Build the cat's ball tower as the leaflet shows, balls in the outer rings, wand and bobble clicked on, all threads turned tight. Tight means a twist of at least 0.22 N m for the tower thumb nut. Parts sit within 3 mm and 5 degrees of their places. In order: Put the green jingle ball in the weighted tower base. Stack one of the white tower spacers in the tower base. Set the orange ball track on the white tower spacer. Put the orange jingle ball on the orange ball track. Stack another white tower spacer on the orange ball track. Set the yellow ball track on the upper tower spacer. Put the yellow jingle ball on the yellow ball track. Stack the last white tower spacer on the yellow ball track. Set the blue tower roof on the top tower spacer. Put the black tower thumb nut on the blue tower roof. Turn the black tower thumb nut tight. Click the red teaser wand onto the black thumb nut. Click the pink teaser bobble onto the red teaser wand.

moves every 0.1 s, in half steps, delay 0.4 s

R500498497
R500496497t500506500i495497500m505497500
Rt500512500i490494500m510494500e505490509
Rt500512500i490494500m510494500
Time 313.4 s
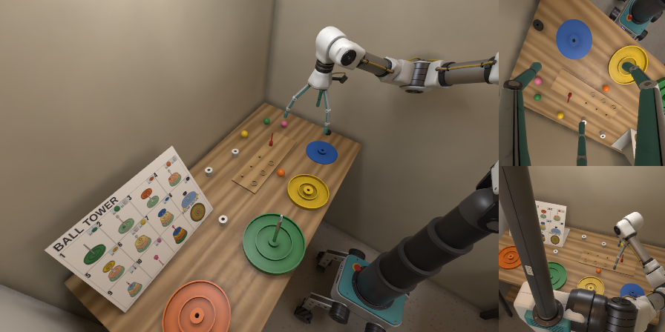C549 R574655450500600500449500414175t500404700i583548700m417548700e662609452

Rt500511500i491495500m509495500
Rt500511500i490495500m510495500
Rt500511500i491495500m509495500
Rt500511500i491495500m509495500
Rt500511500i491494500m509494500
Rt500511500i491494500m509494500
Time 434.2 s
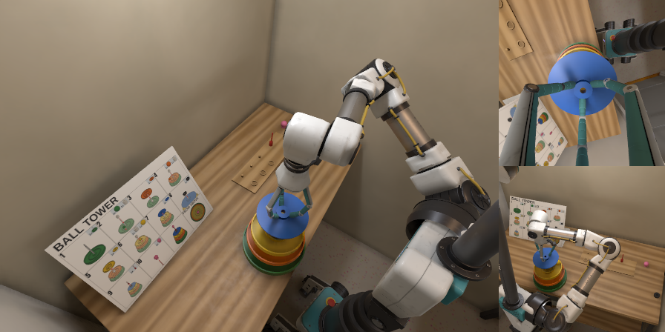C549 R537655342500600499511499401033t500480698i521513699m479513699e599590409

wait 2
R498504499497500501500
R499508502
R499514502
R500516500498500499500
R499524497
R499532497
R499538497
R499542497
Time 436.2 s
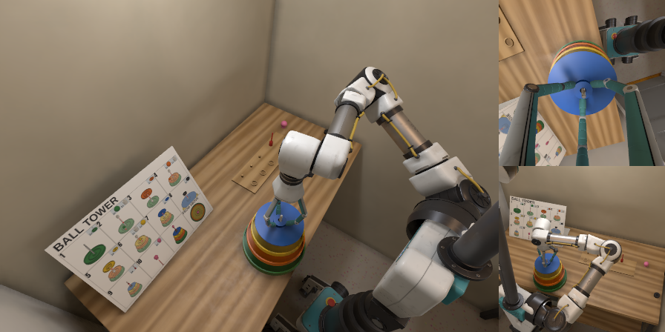C549 R537669343500600497511497401033t500480698i520514699m480514699e598598412

R499498497t500509498i485492495m515492495
Rt500500499i500500501m500501500
R499496497t500499500i501501500m499501500
Rt500499500i501501500m499501500
R501494496t500498500i501501499m499501500
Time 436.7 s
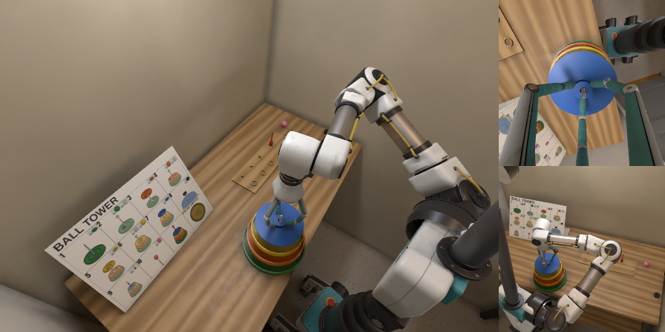C549 R537669343500600497511497401033t500479699i520513699m480513699e598598412

R501488496t500498500i501501500m498501500
R501472498500504500500t500494500i504502500m496502500
R503454502502510501500t500494500i503501500m497501500
R514442522502520501500t500495501i503500500m498500500
R527442545504530501500m499499500
R542462573504540501500e579476530
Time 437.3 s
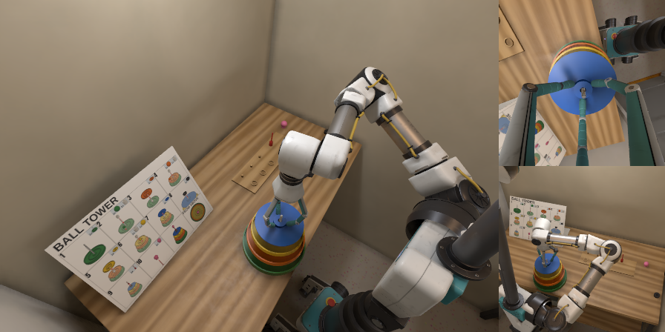C549 R537669343500600497511497401040t500476699i523515699m477515699e598598412

R553484593504546501500t500499500e598488541
R559506604504550501500
R563520609506550499500
R562526611506550499500
R561528608506550499500
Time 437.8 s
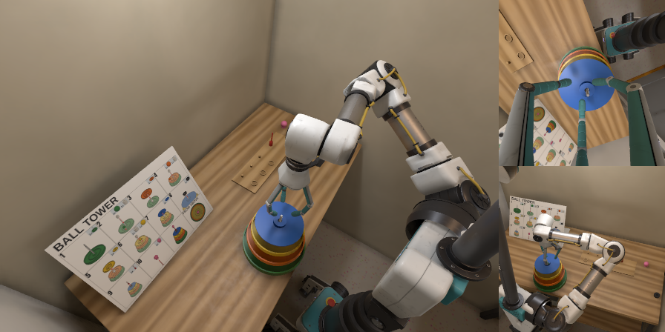C549 R540660349499600499496498400049t500469700i527516699m473516699e605593413

R562528607507550500500e608524531
R561528608507550500500e610528528
R561528608507550500500e609528522
R561528608506550499500e605530517
R562528607506550499500
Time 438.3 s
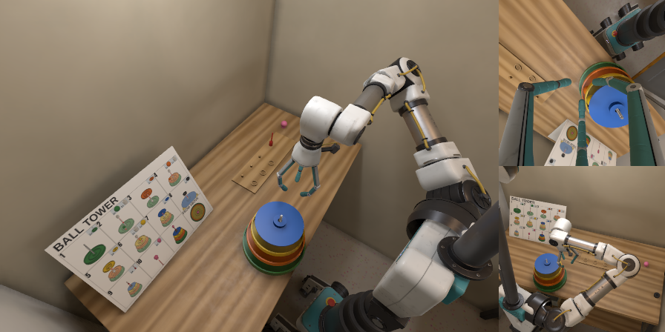C549 R552663371499600501463501407049t500468699i527516699m473516699e627595422

R561528608506552499500
R561528608507552500500
R563528609507550500500
R563528609507550500500
R563528609507550500500e582534494
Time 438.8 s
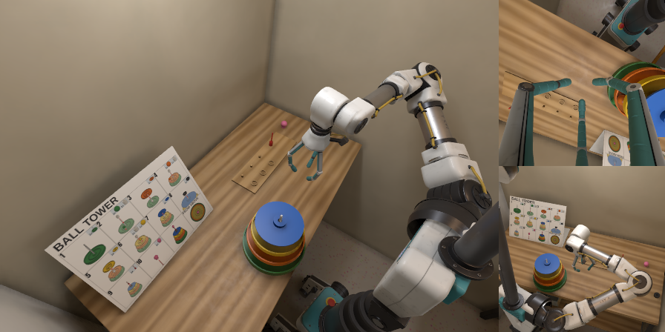C549 R563668391500600505436504423049t500468699i527516699m473516699e647600427

R561530608507550500500
R561528608507550500500
R560528610507550500500
R560528610506550499500
R560528610507550500500
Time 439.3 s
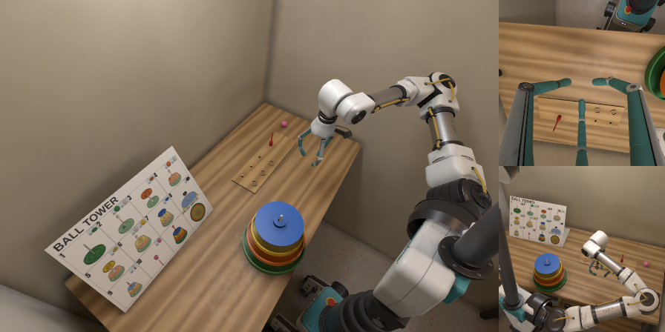C549 R575674413502600508414506450049t500468699i527516699m473516699e664608427

R563528609507550500500
R563528609507546500500e541524490
R563528612504540501500e537518489
R566530616
R568530620503514499500
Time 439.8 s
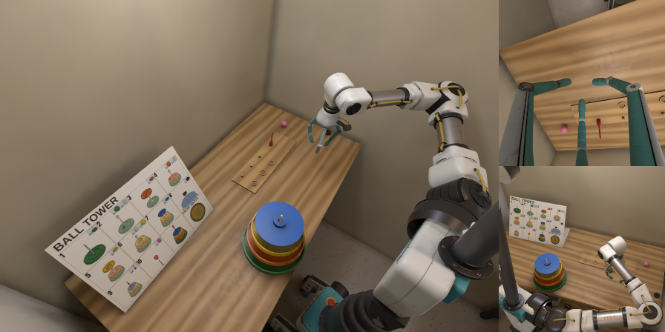C549 R589681438505599510401507486049t500468699i527516699m473516699e676614425

R569532621
R568530620
R563530612
R559528601e503508499
R550528586e496506502
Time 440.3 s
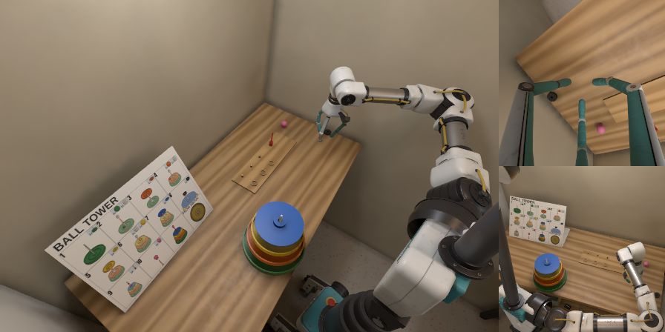C549 R600687459507599511401506509049t500468699i527516699m473516699e683619423

R540526572
R530526552
R521526536
hold
R505508506
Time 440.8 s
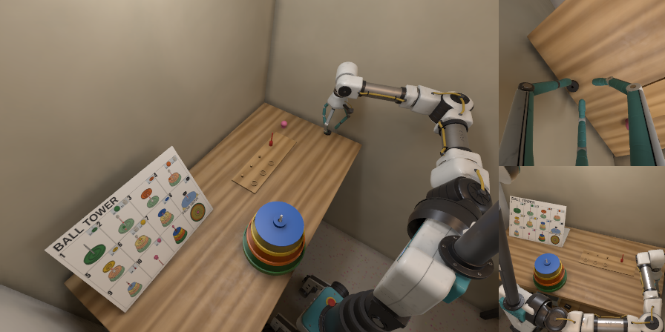C549 R613694482508599511401507511049t500468699i527516699m473516699e684621423

hold
hold
hold
hold
hold
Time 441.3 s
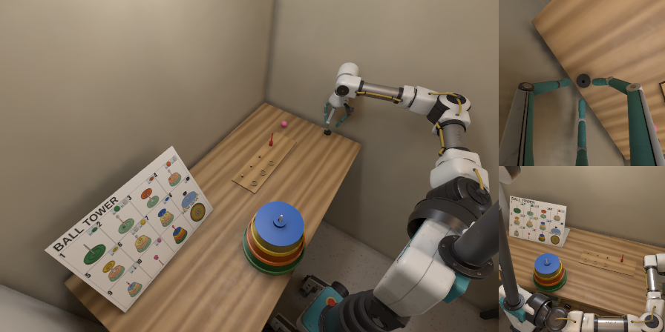C549 R618699491508599511401507511049t500468699i527516699m473516699e683623424

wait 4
R501512496
R501530496
R501544496
R501546498
R501540498
R499530497
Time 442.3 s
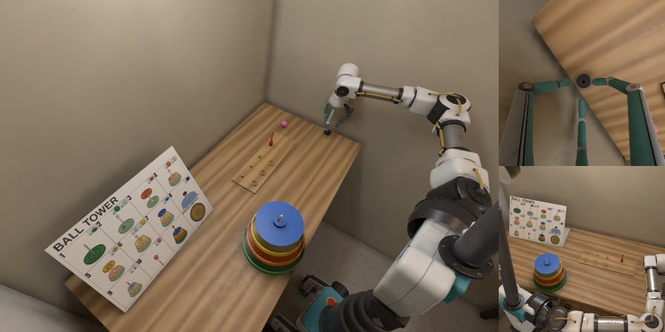C549 R618700491508599512401507511049t500468699i527516699m473516699e684623424

R499518497
hold
hold
hold
hold
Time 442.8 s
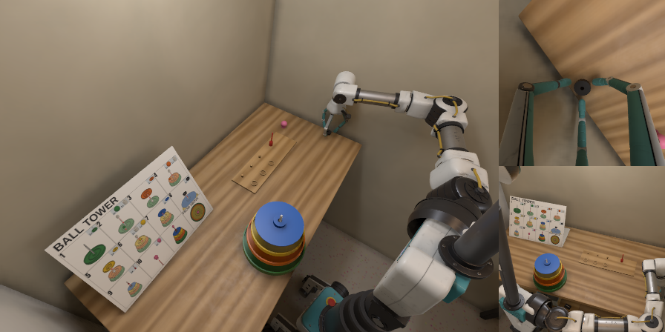C549 R618708491508599512401507511049t500468699i527516699m473516699e683625424

Rt500505500i496498500m504498500
hold
Rt500505500i496498500m504498500
Rt500505500i497498500m503498500
Rt500505500i497498500m503498500
Rt500505500i497498500m503498500
Rt500505500i497498500m503498500
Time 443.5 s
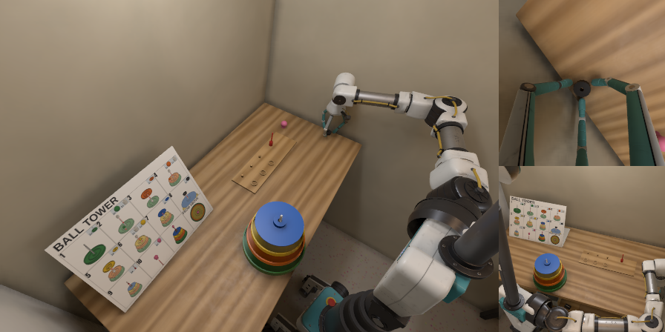C549 R618709491508599512401507511042t500473699i524514699m476514699e683626424

Rt500499500i496498500m499500500
Rt500505498i493496498m507496498
Rt500512496i486492495m515491495
hold
Ri488492496
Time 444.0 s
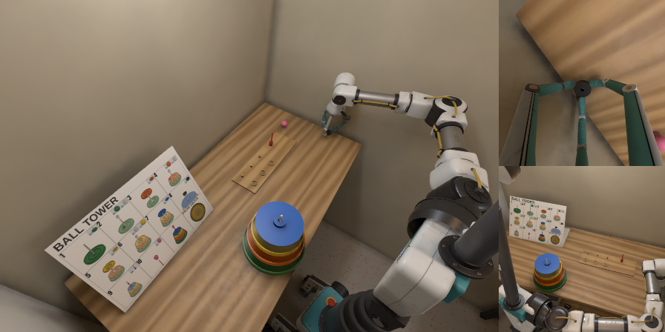C549 R618709491508599512401507511033t500479700i520512699m480512699e683626424

R499486494500498500500
R497466491500494500500m515492495
R490448476500484500500
R477438452500472500500
R464438426500462500500e518482491
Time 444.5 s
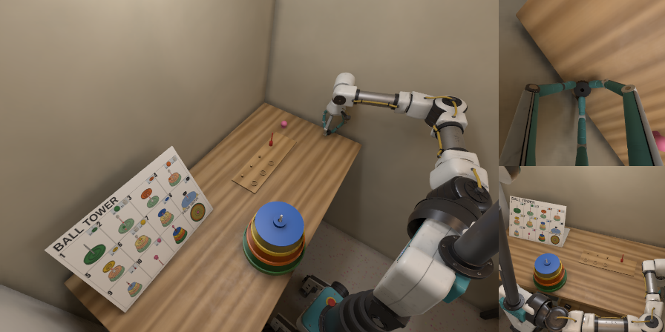C549 R618709491508599512401507511030t500480699i518512699m480511699e683626424

R451442405500456500500
R445448394498452499500
R442456387498450499500
R441458386498448499500
R440460383497448501500
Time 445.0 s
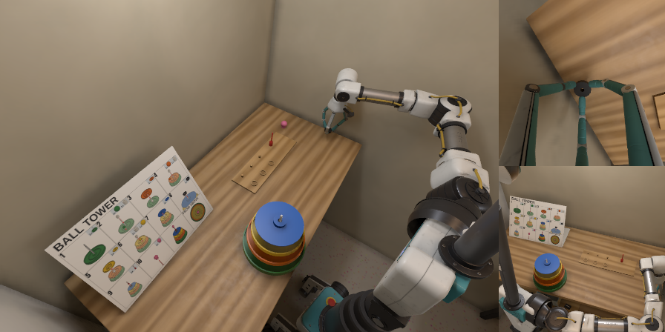C549 R615701486506599513400507499030t500480699i519511699m481512699e686624423

R440460383497448501500
R440460383497448501500e491482503
R440460383498448499500i487492495m513491495e481480506
R440458383498448499500e475474507
R440458383498448499500
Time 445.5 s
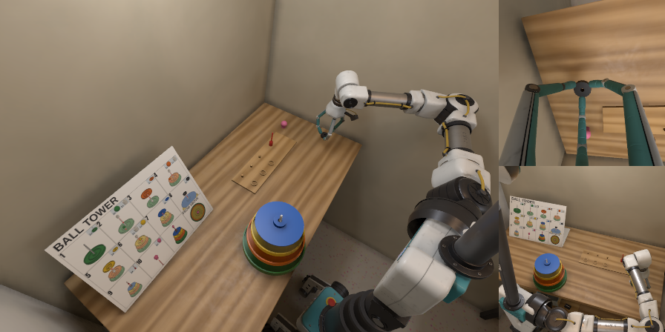C549 R604692465502599514407507465030t500480699i519511699m481512699e688622422

R441458386497450501500
R442462384497450501500
R441462386497448501500e455472512
R439460385498448499500t500511497i486492495m515491495e446466511
R439458385498448499500t500512497i486491495e439462511
